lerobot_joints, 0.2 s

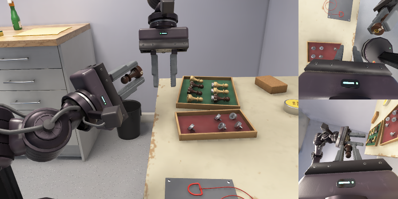R joints 50 6 -73 73 -17 34 -61, 444 282 191, -14 98 16, 26 19 -95, 26. L joints 0 116 -16 117 -37 23 -100, 446 369 147, 30 -32 -90, -72 -70 1, 29. Torso joints 691. Camera 803 -10 350, -67 61 -43, 69 72 -5
{"right_j1.pos": 49.9, "right_j2.pos": 6.0, "right_j3.pos": -73.5, "right_j4.pos": 73.4, "right_j5.pos": -16.8, "right_j6.pos": 34.4, "right_j7.pos": -60.8, "right_grip.pos": 23, "left_j1.pos": -0.3, "left_j2.pos": 116.3, "left_j3.pos": -16.5, "left_j4.pos": 116.8, "left_j5.pos": -36.8, "left_j6.pos": 22.9, "left_j7.pos": -99.9, "left_grip.pos": 26, "t1.pos": 691.0}

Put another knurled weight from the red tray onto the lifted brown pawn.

{"right_j1.pos": 52.9, "right_j2.pos": 8.1, "right_j3.pos": -78.7, "right_j4.pos": 74.5, "right_j5.pos": -10.1, "right_j6.pos": 35.8, "right_j7.pos": -76.8, "right_grip.pos": 0, "left_j1.pos": -1.5, "left_j2.pos": 112.0, "left_j3.pos": -17.9, "left_j4.pos": 118.5, "left_j5.pos": -37.6, "left_j6.pos": 7.8, "left_j7.pos": -83.2, "left_grip.pos": 26, "t1.pos": 691.3}
